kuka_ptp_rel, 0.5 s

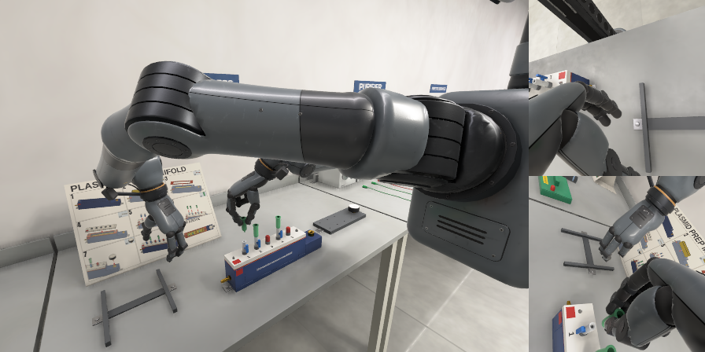R joints 76 3 -72 87 48 -64 44, 443 307 190, 1 0 -100, 53 85 0, 3, tips 17 37 123, 24 56 124, 6 57 124, -14 42 56. L joints 79 86 -110 65 -53 73 22, 527 516 133, 37 23 -90, 67 60 44, 72, tips 17 -2 124, 28 -91 125, 6 -91 125, -13 -41 67. Torso joints 727. Base. Camera -87 522 491, 84 -44 -30, -47 -88 -2

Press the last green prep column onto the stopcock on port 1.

R: PTP_REL {A1 -0.75, A2 -1.34, A3 -1.29, A4 -1.65, A5 -1.20, A6 1.15, A7 0.41}
R: GRIP(0.0)
L: PTP_REL {A1 -0.14, A2 -0.12, A3 0.03, A4 -0.35, A5 0.19, A6 0.06, A7 -0.28}
L: GRIP(72.2)
